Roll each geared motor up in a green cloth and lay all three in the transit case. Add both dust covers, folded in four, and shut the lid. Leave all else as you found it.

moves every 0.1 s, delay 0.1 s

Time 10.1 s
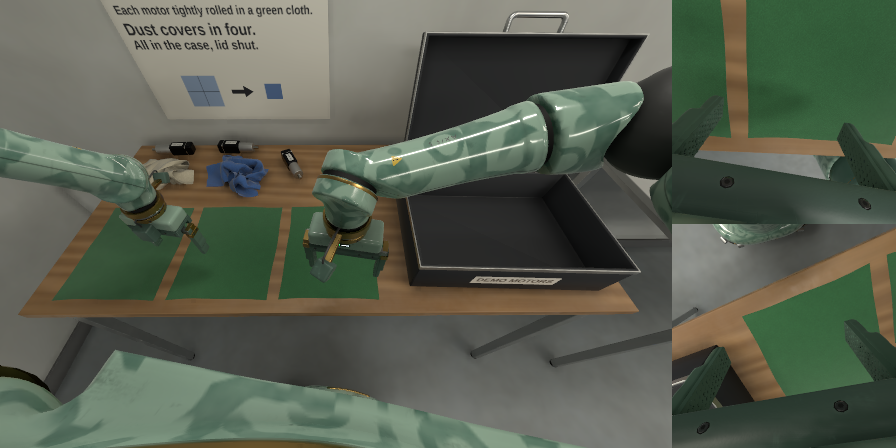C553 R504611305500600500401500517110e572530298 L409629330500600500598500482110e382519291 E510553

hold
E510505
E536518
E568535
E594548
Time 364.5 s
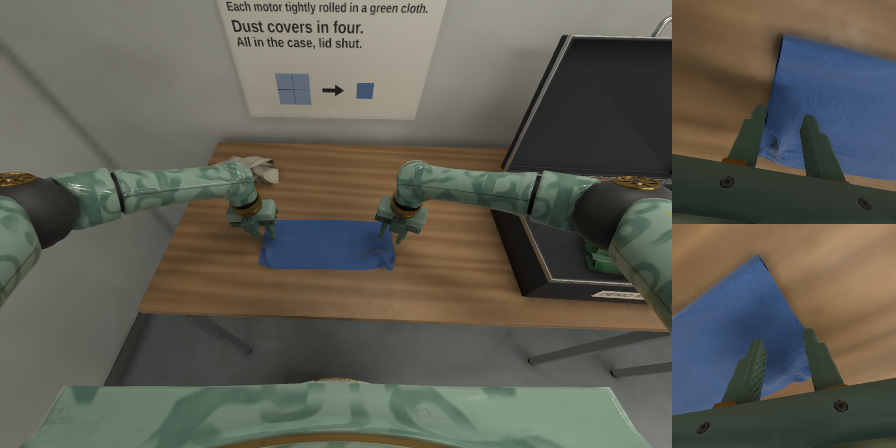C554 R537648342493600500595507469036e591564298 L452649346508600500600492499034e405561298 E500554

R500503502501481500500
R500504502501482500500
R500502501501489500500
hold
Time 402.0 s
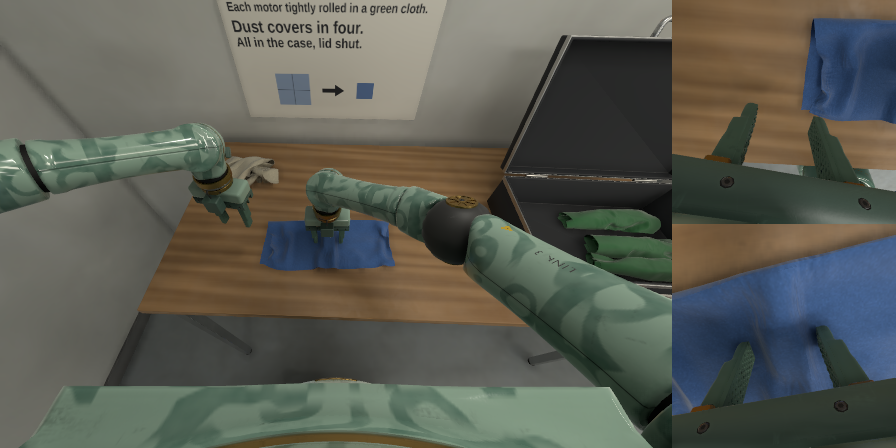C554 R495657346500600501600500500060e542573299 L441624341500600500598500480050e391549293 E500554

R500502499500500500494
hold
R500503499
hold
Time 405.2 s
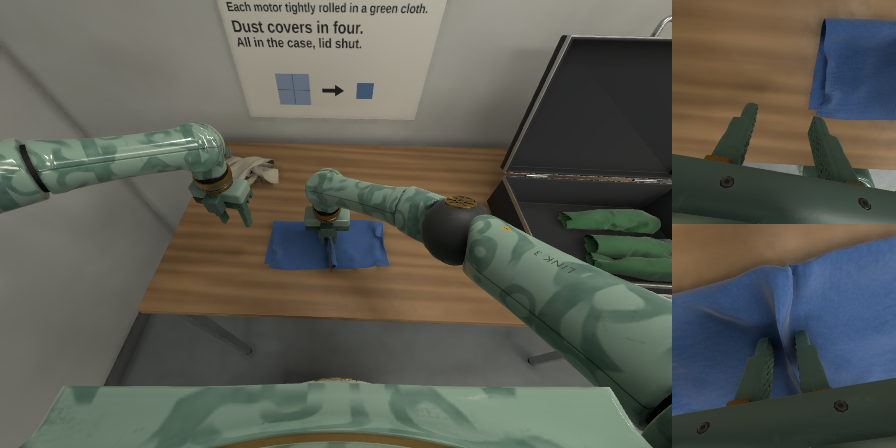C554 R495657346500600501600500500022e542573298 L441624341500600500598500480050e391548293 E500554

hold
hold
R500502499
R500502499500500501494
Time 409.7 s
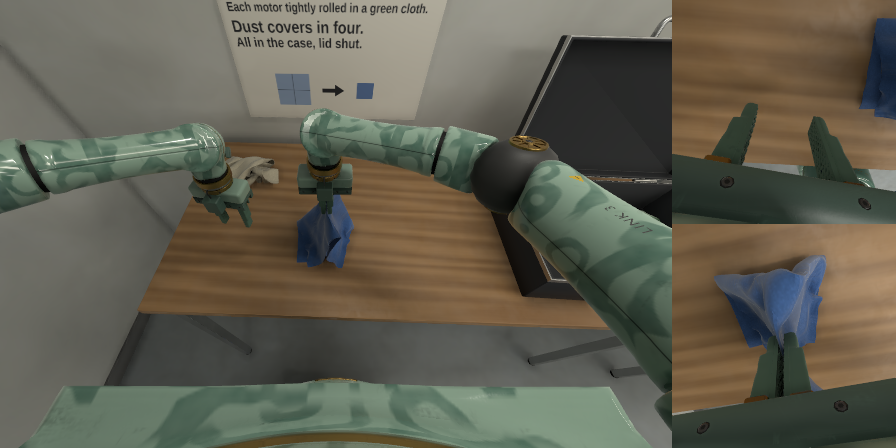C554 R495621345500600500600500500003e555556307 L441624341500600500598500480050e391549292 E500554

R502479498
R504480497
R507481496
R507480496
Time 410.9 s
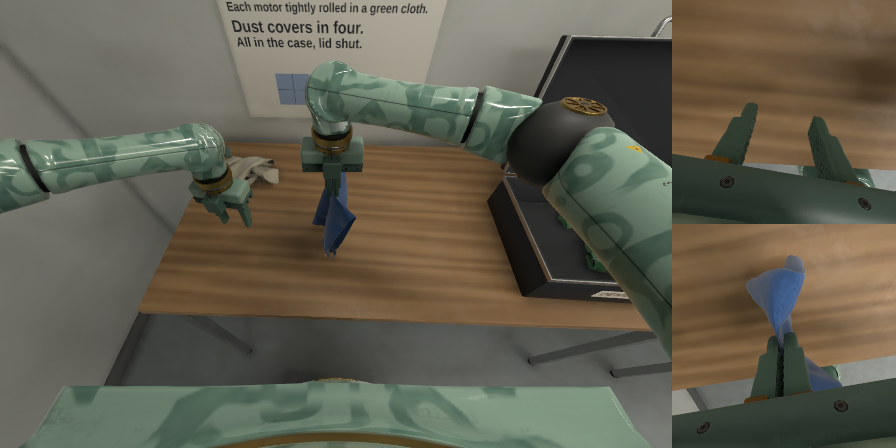C554 R499604343500600500600500500003e562545309 L441624341500600500598500480050e391549292 E500554

hold
hold
hold
hold
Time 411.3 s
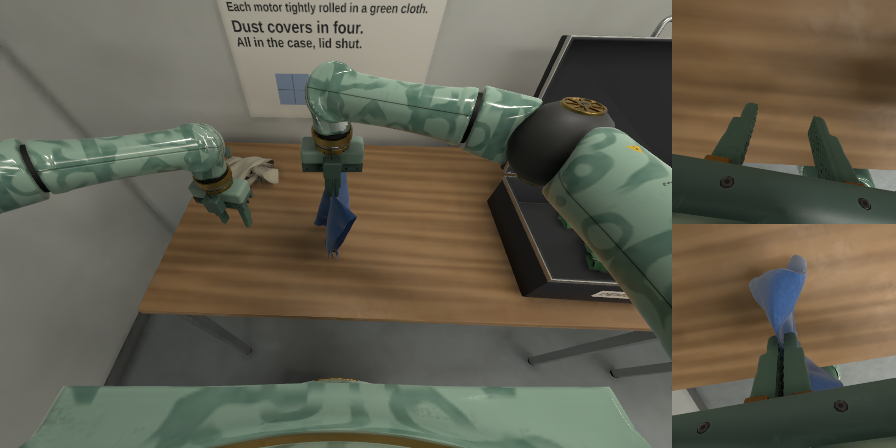C554 R499604343500600500600500500003e562545309 L441624341500600500598500480050e391549292 E500554

hold
hold
hold
hold
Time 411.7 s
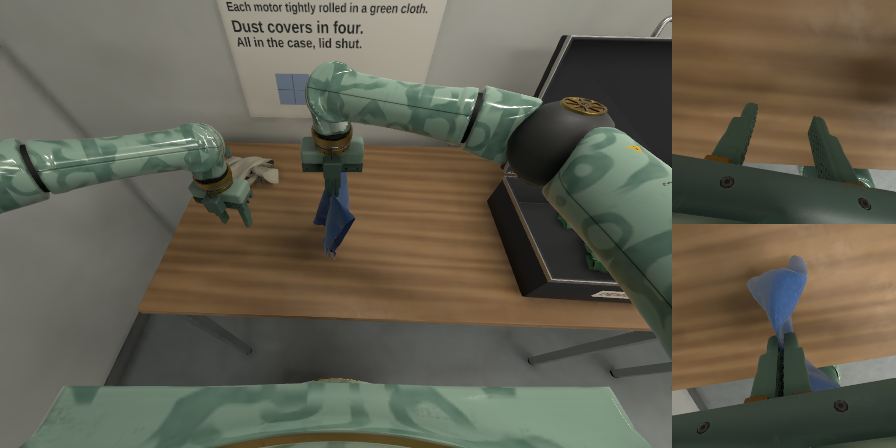C554 R499604343500600500600500500003e562545309 L441624341500600500598500480050e391549292 E500554

hold
hold
hold
hold
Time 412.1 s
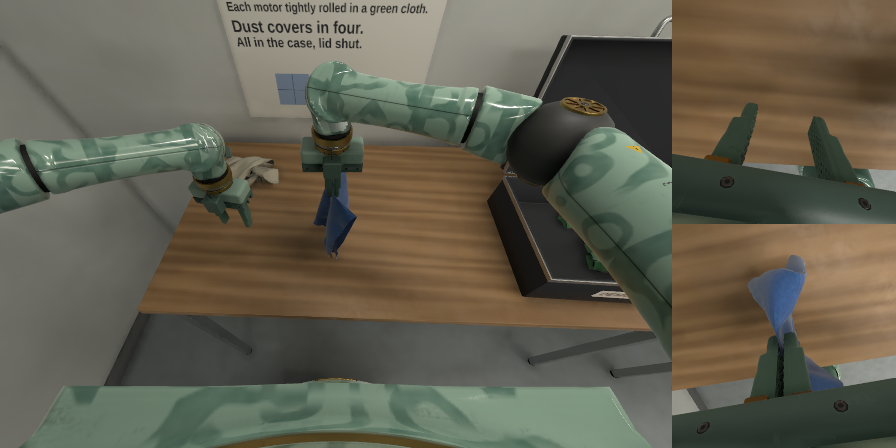C554 R499604343500600500600500500003e562545309 L441624341500600500598500480050e391549292 E500554

hold
hold
hold
hold
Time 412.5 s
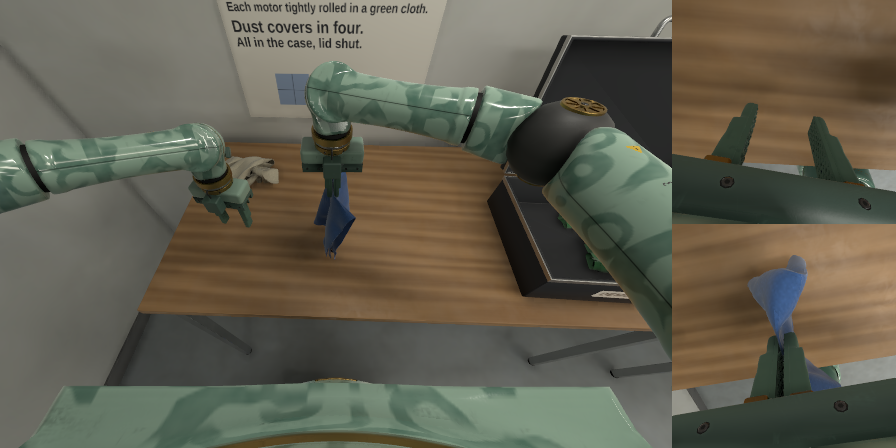C554 R499604343500600500600500500003e562545309 L441624341500600500598500480050e391549292 E500554

R507496501501507501500
R513493502501514502500
R516491503502516502500
R516492503502516502500
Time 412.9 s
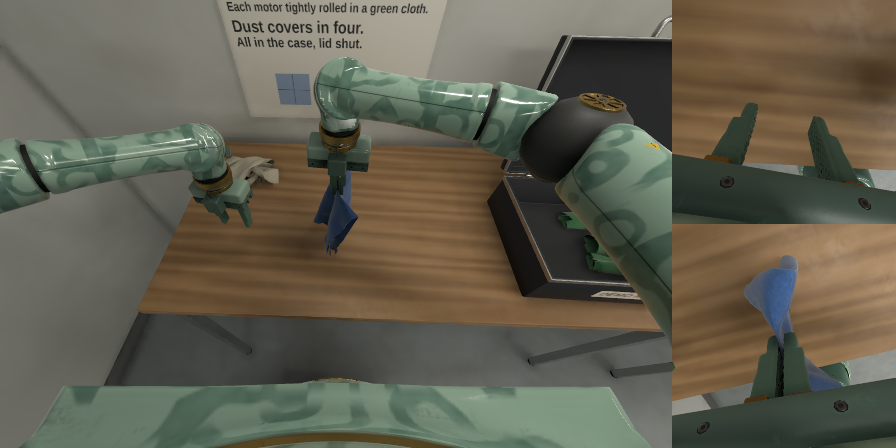C554 R502603344499600501599502487003e566544309 L441624341500600500598500480050e391549292 E500554

R516492503502517502500
R516492503501517502500
R516492503501517502500
R516492503502517502500
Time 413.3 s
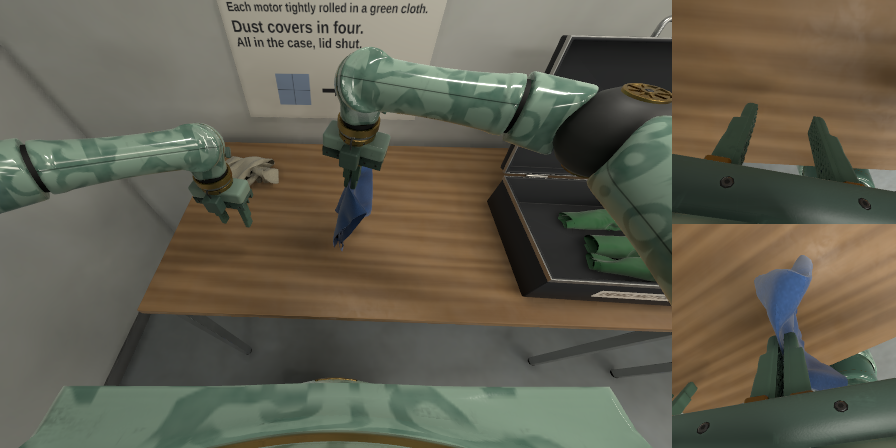C554 R509599346496600505593505463003e574541308 L441624341500600500598500480050e391549292 E500554

R516492503502516501500
R516492503502516501500
R516491503502516502500
R516491503502517502500
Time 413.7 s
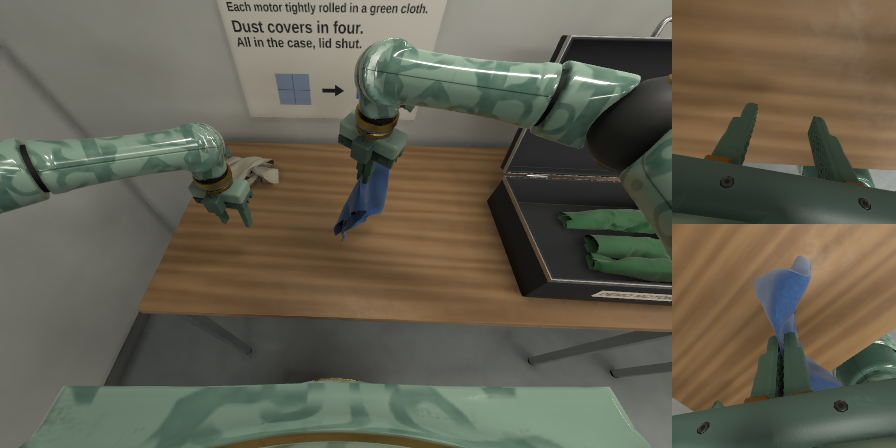C554 R516596347496599509581509442003e581538307 L441624341500600500598500480050e391549292 E500554

R517492503502517502500
R516492503502516502500e514489495
R516492502502516502500
R516492502502517502500
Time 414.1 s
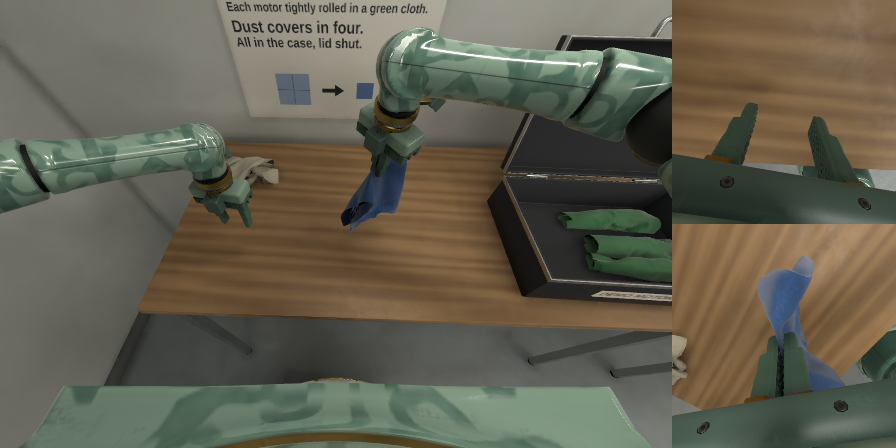C554 R523593349495599514564514424003e587535305 L441624341500600500598500480050e391549292 E500554

R516492503502517502500
R516491503502516502500
R517491503502516502500
R517492503501517502500
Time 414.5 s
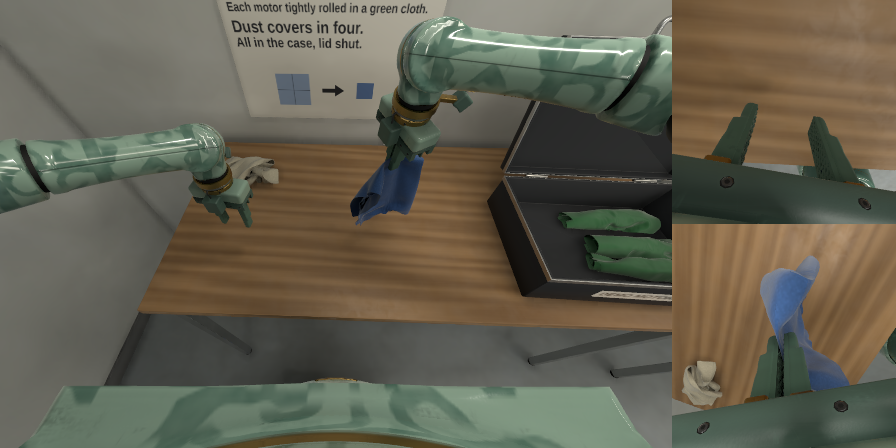C554 R530589350496598518543518411003e593531302 L441624341500600500598500480050e391549292 E500554

R517492503502517502500
R516492503502516502500
R516492503502516502500
R517491503502517502500
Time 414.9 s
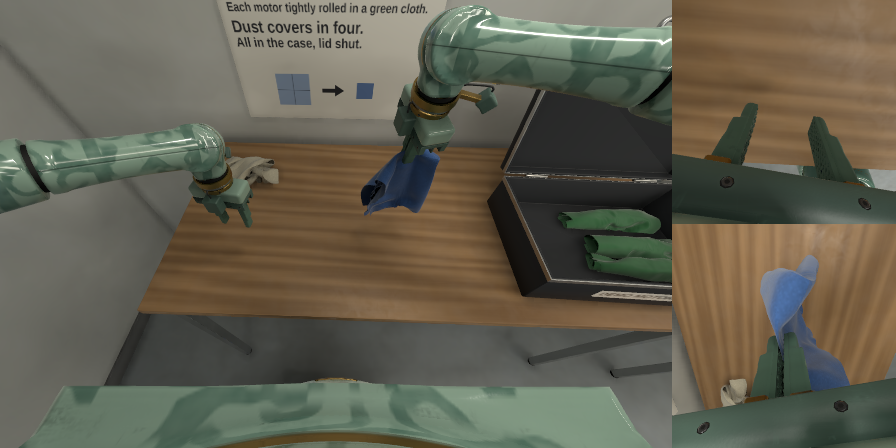C554 R537586351498598521519521404003e598529300 L441624341500600500598500480050e391549292 E500554

R516491502502517502500
R515493502502515501500
R510495501501509501500
hold
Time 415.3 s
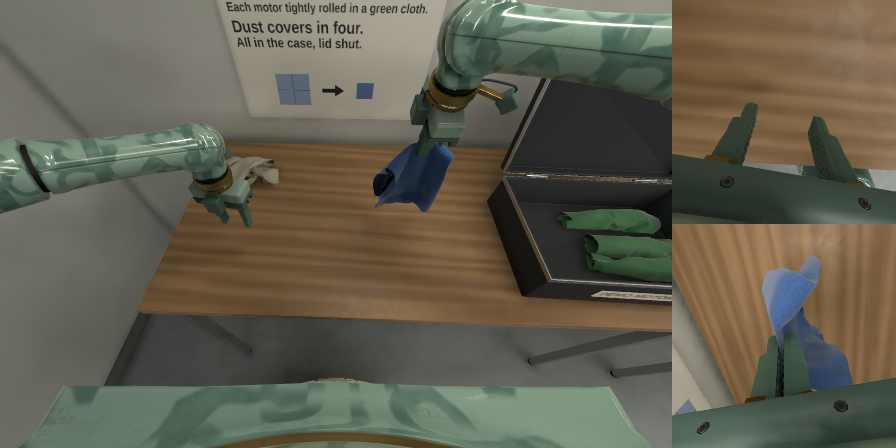C554 R543583353501597525496525403003e601526297 L441624341500600500598500480050e391549292 E500554

R500499500500501500500
hold
hold
hold
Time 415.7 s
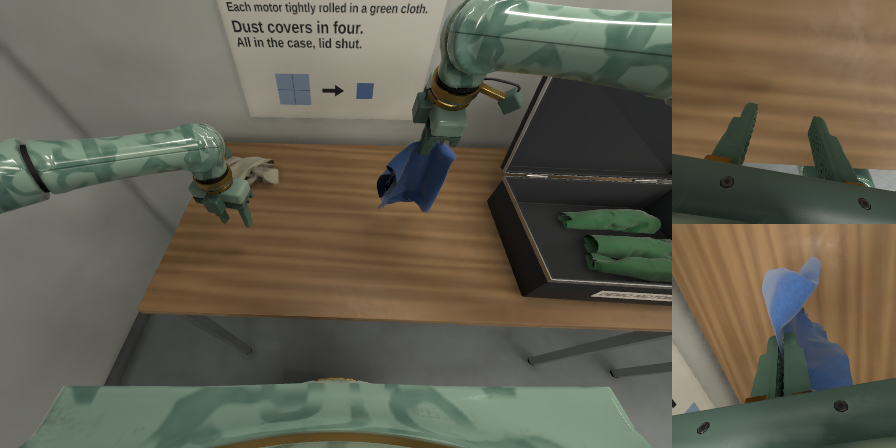C554 R544583353501597524495524403003e602525297 L441624341500600500598500480050e391549292 E500554

hold
hold
hold
B500497500
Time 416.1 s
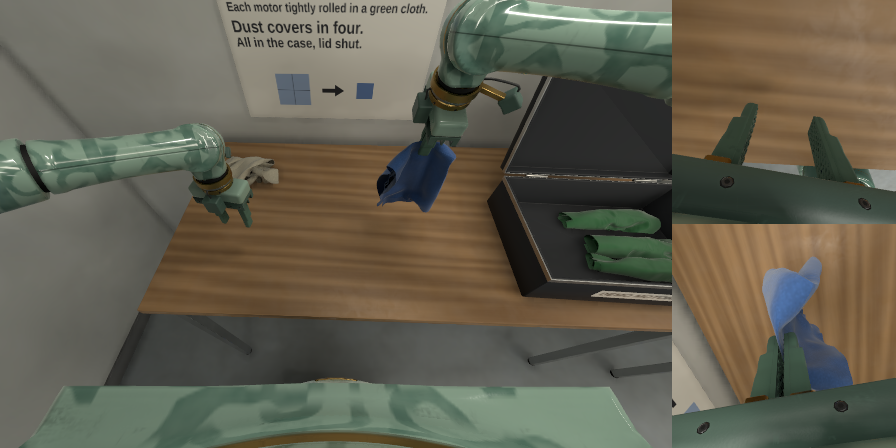C554 R544583353501597524495524403003e602525297 L441624341500600500598500480050e391549292 E500554

B501491500
B502483500
B503474500
B503467500
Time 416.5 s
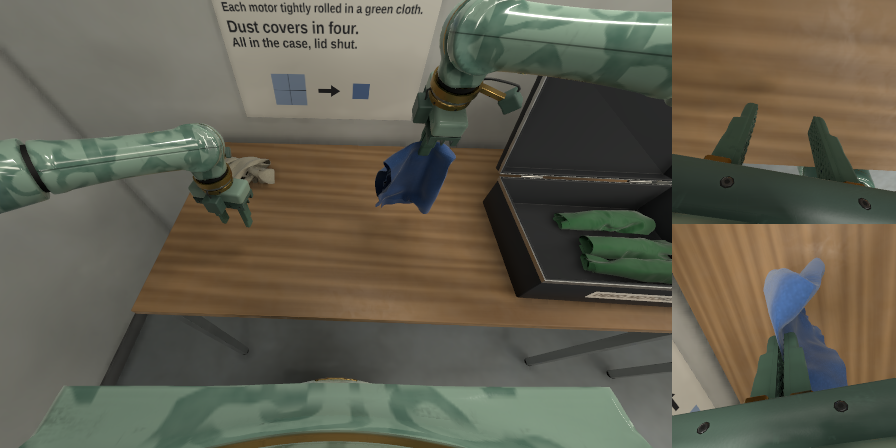C554 R544583353501597524495524403003e601525297 L441624341500600500598500480050e391549292 E500554

B504459500
B505453500
B505447500
B506442500
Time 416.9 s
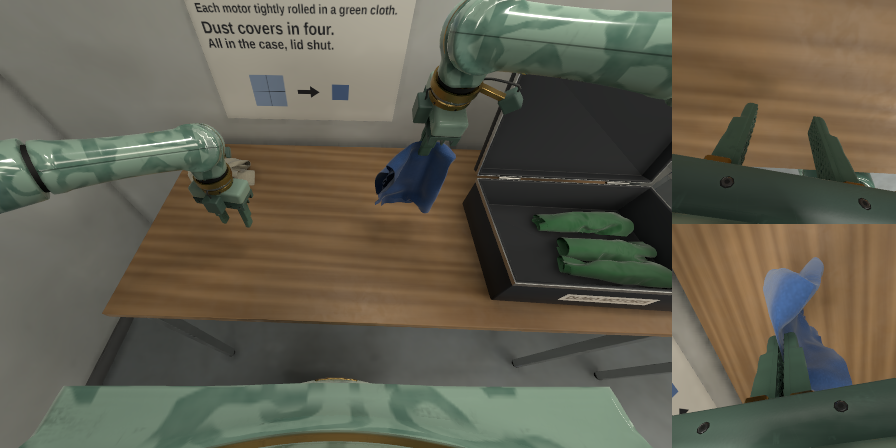C554 R544583353501597524495524403003e599525297 L441624341500600500598500480050e389549292 E500554

B506439500
B506437499
B506435499
B507435500
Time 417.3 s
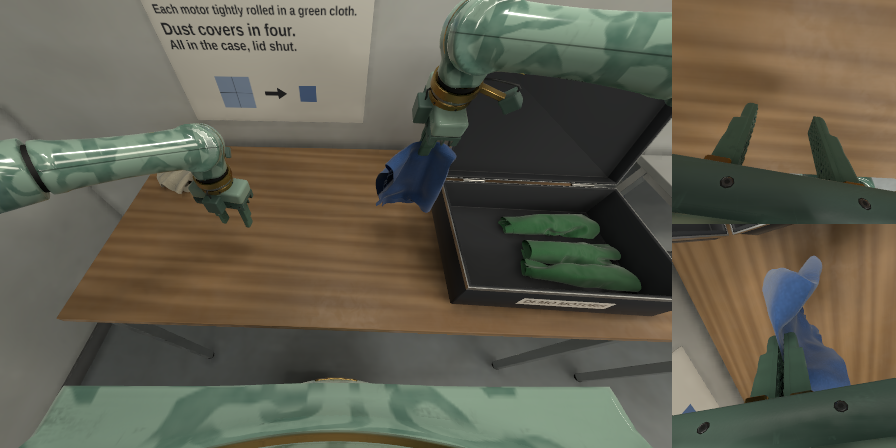C554 R544583353501597524495524403003e599525297 L441624341500600500598500480050e388549292 E500554

B507437500
B506438500
B506442500
B506446500
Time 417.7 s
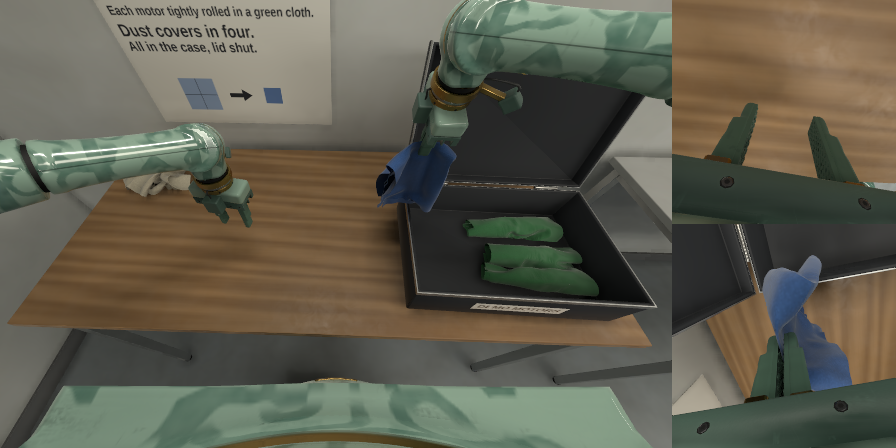C554 R544583353501597524495524403003e598525296 L441624341500600500598500480050e388549292 E500554

B505452500
B504458500
B503465500
B502472500
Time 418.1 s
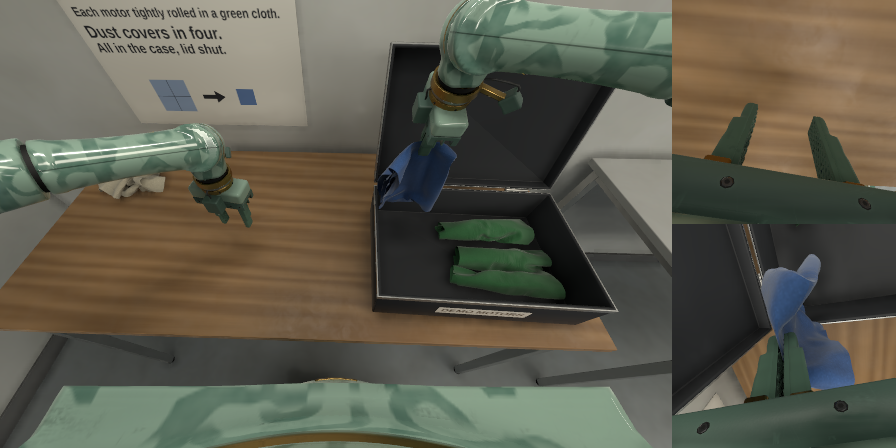C554 R544583353501597524495524403003e600525297 L441624341500600500598500480050e389549292 E500554

B502480500
B501489500
hold
hold
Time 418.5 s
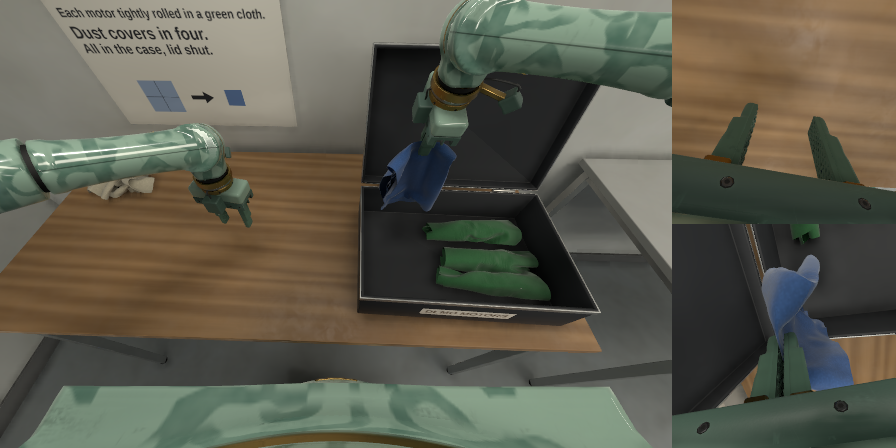C554 R544583353501597524495524403003e601525297 L441624341500600500598500480050e391549292 E500554

hold
hold
hold
hold
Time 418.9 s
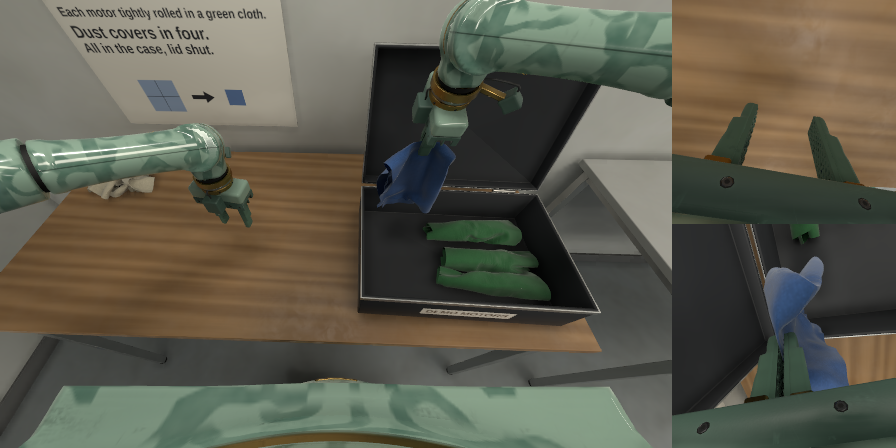C554 R544583353501597524495524403003e602525297 L441624341500600500598500480050e391549292 E500554

hold
hold
hold
hold
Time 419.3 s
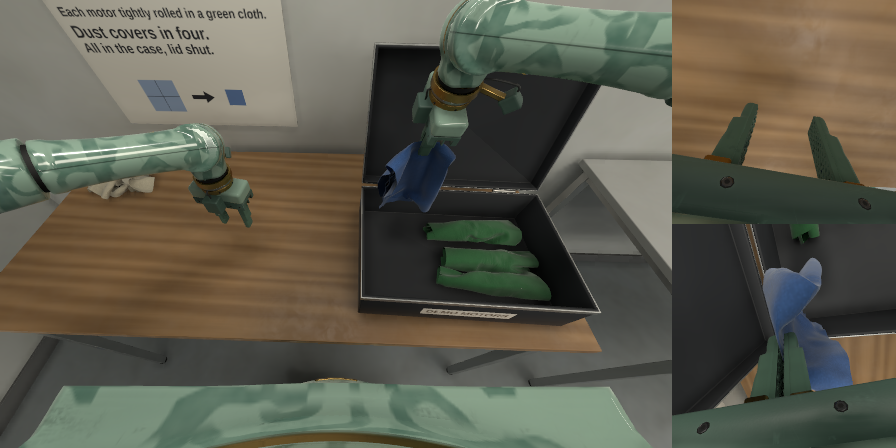C554 R544583353501597524495524403003e602525297 L441624341500600500598500480050e391549292 E500554

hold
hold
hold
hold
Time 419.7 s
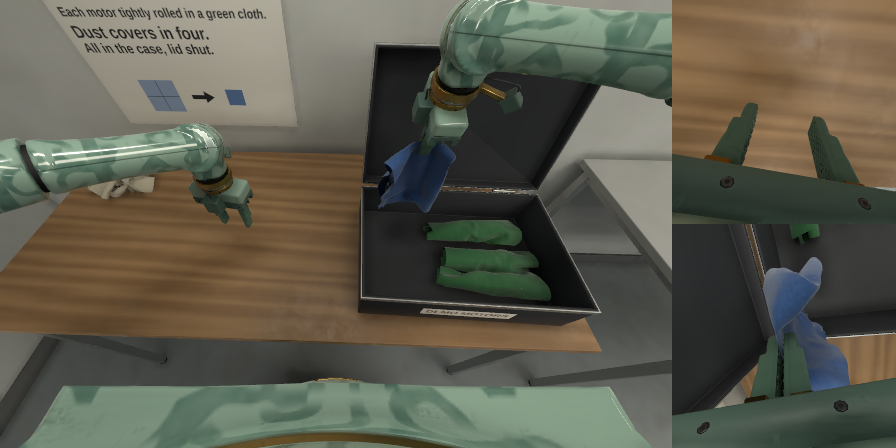C554 R544583353501597524495524403003e602525297 L441624341500600500598500480050e391549292 E500554

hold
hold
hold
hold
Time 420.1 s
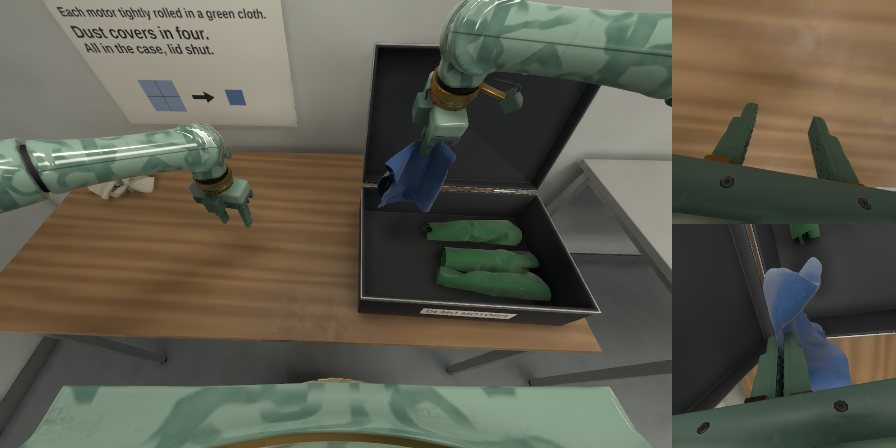C554 R544583353501597524495524403003e602525297 L441624341500600500598500480050e391549292 E500554

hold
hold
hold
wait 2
R501513506
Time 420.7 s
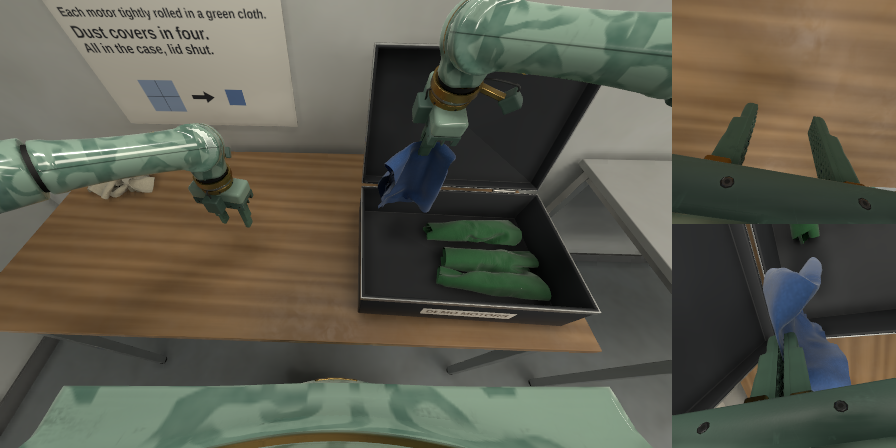C554 R544583353501597524495524403003e602525297 L441624341500600500598500480050e391549292 E500554

R501526514500501500500
R501532517
R501530516501501500500
R501526511
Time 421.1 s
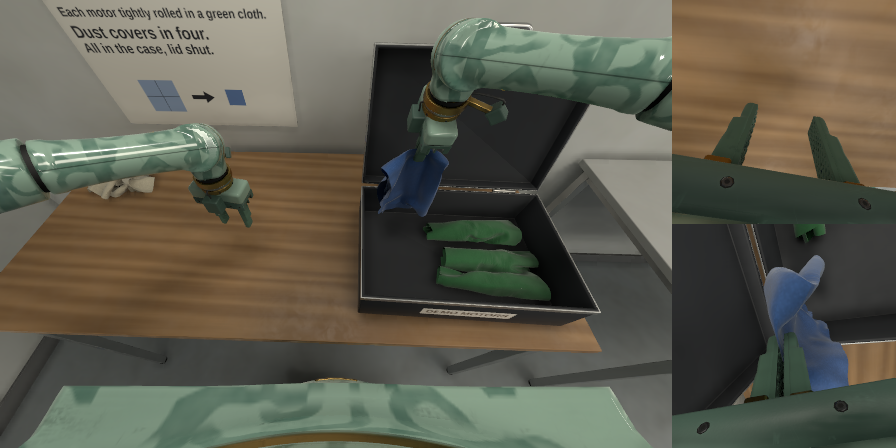C554 R544592357501597524494524403003e599531299 L441624341500600500598500480050e391549292 E500554

R501521505
R500519503
R500519503
R500519503
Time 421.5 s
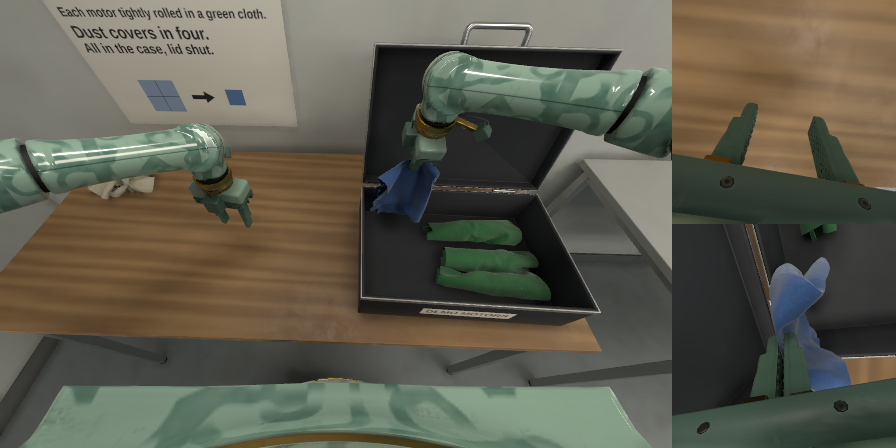C554 R544602361502597524494525403003e597537300 L441624341500600500598500480050e391549293 E500554

R501518501
R500515494
R499514486
R499512482
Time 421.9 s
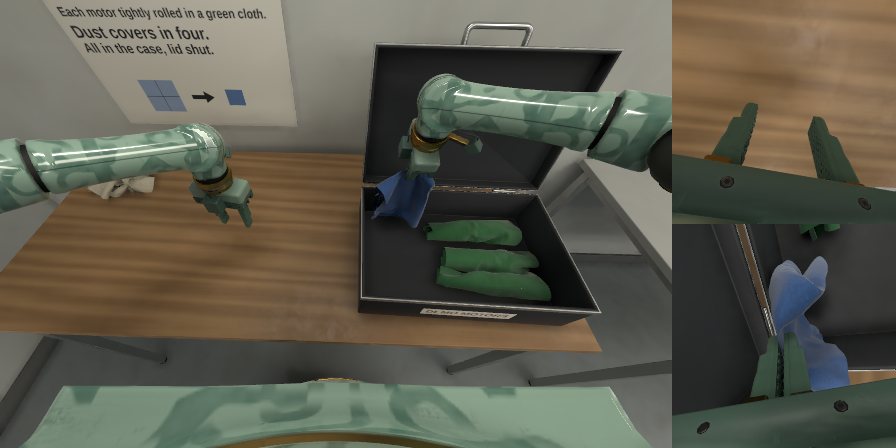C554 R544610361502597525494525403003e597542300 L441624341500600500598500480050e391549292 E500554

R499512481
R498512479
R499511478
R499510477
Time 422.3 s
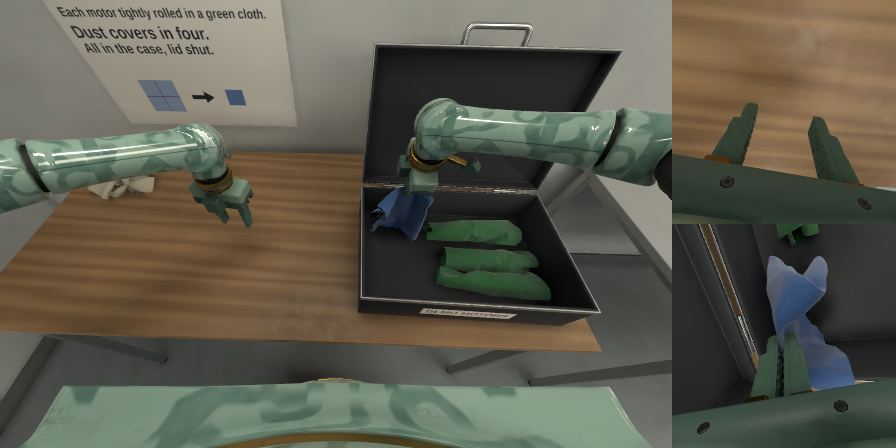C554 R544615353502597525494525403003e600544298 L441624341500600500598500480050e391549292 E500554

R498510477
R499511479
R499512482
R499512484
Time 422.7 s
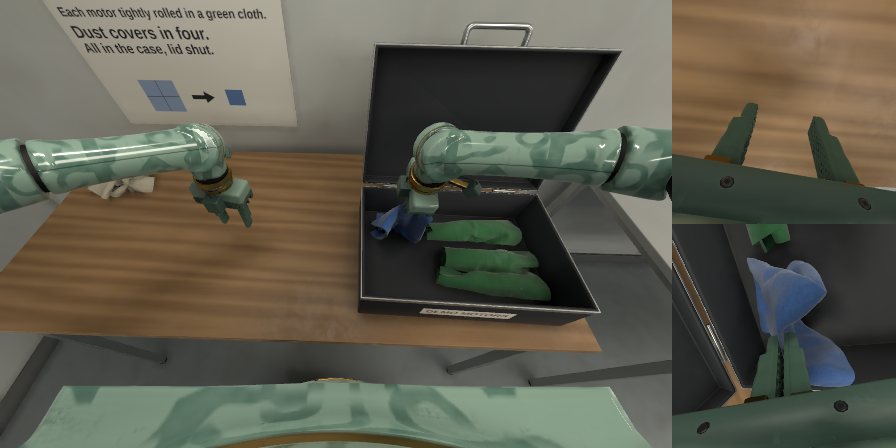C554 R543620344502597525494525403003e603546296 L441624341500600500598500480050e391549292 E500554

R499511486
R500507491
hold
hold
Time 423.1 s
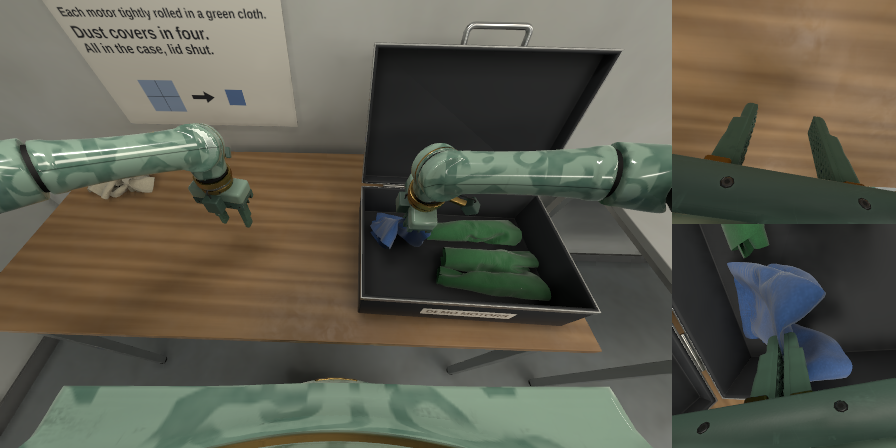C554 R543625338501597525494525403003e604548295 L441624341500600500598500480050e391549293 E500554

hold
hold
hold
hold
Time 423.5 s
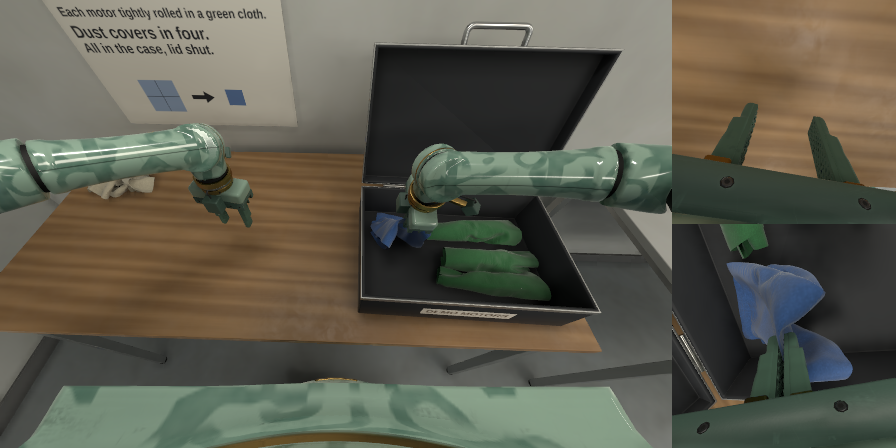C554 R543625338501597525494525403003e604548295 L441624341500600500598500480050e391549292 E500554

hold
hold
hold
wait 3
R500500498
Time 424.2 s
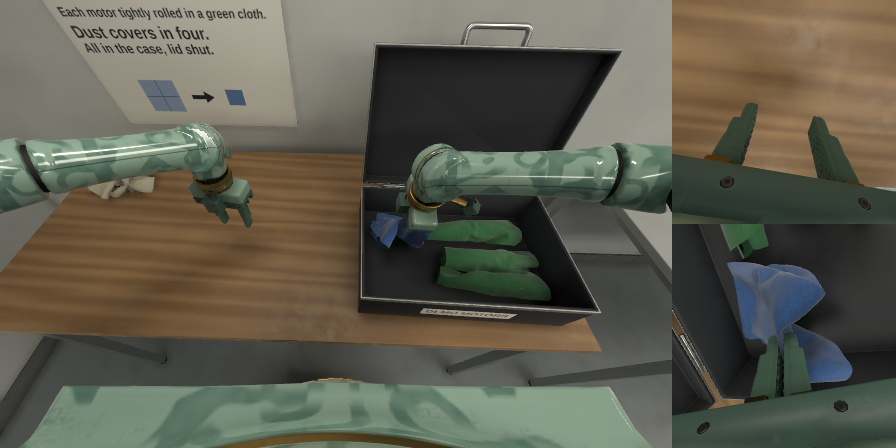C554 R543625338501597525494525403003e604548295 L441624341500600500598500480050e391549292 E500554

R499502492502500500500
R499505486504500499500e503500498
R499506483505500499500
R499506482505500500500
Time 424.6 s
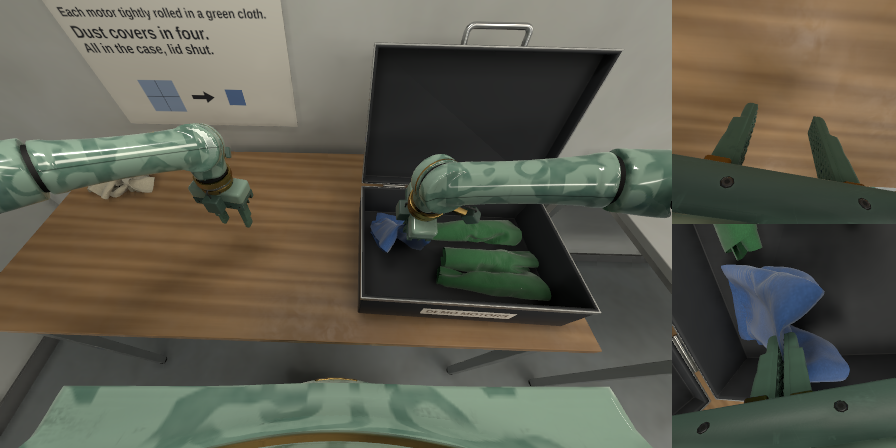C554 R543626334502596528494529404003e605549295 L441624341500600500598500480050e391549292 E500554

R500506482505500500500
R500507482504500500500
R499510483503500499500
R499514485
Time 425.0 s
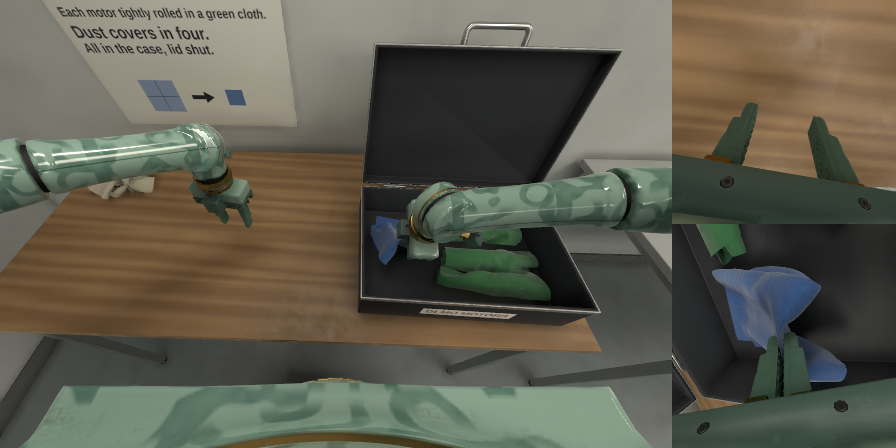C554 R542629327502594535494535406003e607551293 L441624341500600500598500480050e391549293 E500554

R499515485
R499516486
R500517491
R500519497
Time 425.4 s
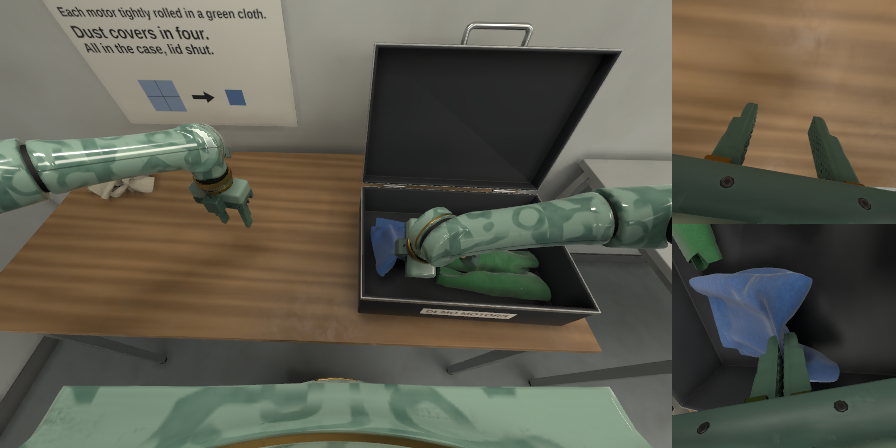C554 R542636321503594535494535407003e607556292 L441624341500600500598500480050e391549293 E500554

R500520500
R500519500
R500515500
R500511501
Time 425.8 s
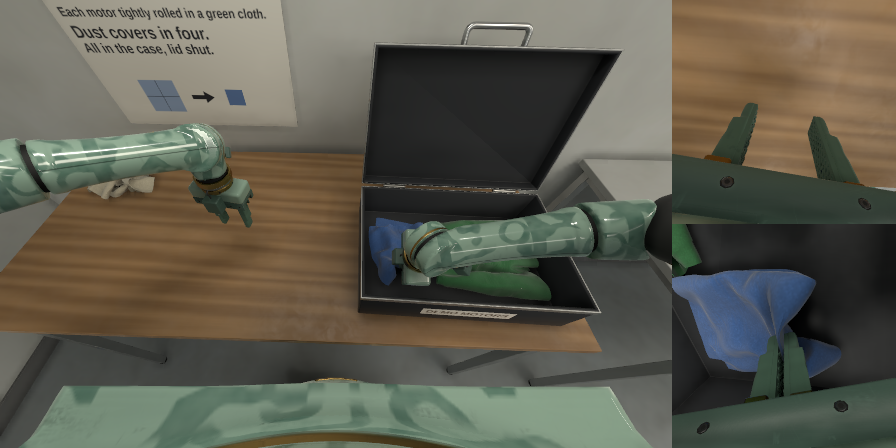C554 R542644321503594535494535407003e605561291 L441624341500600500598500480050e391549292 E500554

R500509501
R500508502
R501508503
R501508502
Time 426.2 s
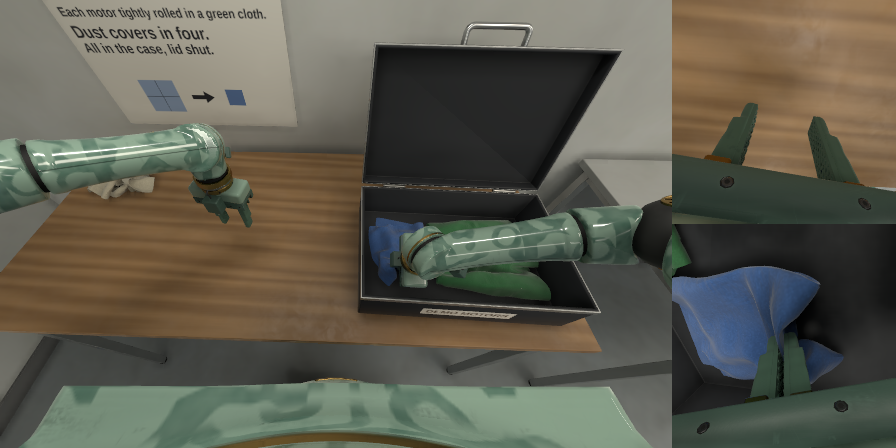C554 R542648322503594535494535407003e604563291 L441624341500600500598500480050e391549292 E500554

R500505501
R500502500
hold
hold
R500499499499500500510
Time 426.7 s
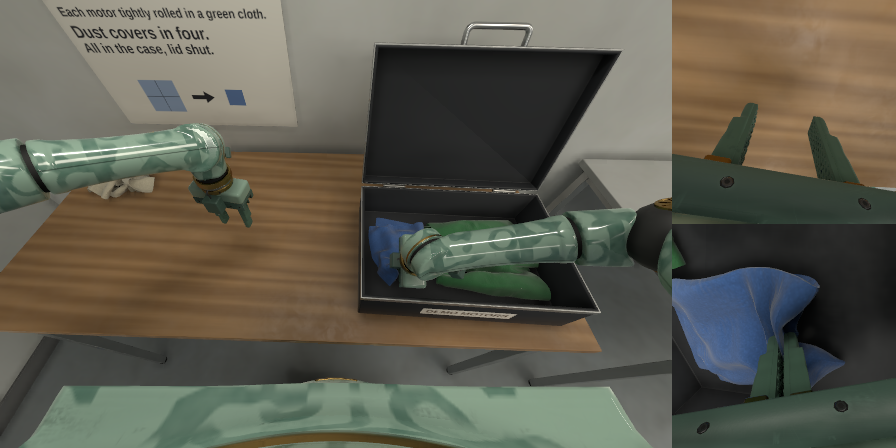C554 R542650322503594535494535407003e604565290 L441624341500600500598500480050e391549293 E500554

R500498498498500501521
R499497498497500501500
R499498498497501500533
R500498498497501500500
